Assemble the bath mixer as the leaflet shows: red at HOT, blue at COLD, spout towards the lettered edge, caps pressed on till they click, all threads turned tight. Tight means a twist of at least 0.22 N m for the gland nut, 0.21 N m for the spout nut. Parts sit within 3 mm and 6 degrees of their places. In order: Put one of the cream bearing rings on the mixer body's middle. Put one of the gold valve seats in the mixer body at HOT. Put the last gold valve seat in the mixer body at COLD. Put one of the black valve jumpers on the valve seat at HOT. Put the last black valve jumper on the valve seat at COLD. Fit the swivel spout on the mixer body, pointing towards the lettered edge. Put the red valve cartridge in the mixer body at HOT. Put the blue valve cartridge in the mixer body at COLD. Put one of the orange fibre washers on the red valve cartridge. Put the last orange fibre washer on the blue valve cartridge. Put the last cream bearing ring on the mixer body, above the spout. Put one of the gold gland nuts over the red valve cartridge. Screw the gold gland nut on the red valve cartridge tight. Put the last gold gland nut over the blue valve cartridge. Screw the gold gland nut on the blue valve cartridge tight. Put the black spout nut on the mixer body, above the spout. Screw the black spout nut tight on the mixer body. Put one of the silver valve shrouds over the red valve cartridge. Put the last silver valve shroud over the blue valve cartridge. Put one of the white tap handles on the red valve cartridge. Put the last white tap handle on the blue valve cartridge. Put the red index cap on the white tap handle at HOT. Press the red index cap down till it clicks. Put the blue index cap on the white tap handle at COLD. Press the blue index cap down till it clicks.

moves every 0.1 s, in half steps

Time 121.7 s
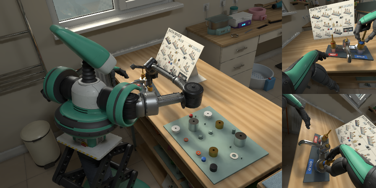C536 R494709565497600501510499599015t515530624i524558626m506561626r490543556l478542551e542668470 L445714588536589472429506429096t515512623i521394624m504394625r487393622l472396602e336705556

R494504499500500488500
R494504501499500490500
R496504501499500494500
R500502500
hold
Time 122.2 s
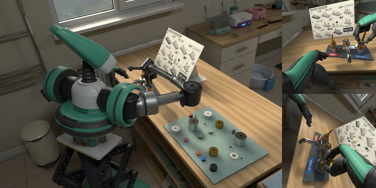C536 R493710565504600500510499599015t515530624i524558626m506561626r490543556l478542551e541668472 L445714588536589472429506429096t515512623i521394624m504394625r487393622l472396602e336705556

hold
hold
Re500508502
Re495532503
Re491556505
R500498500500500498500e489562505
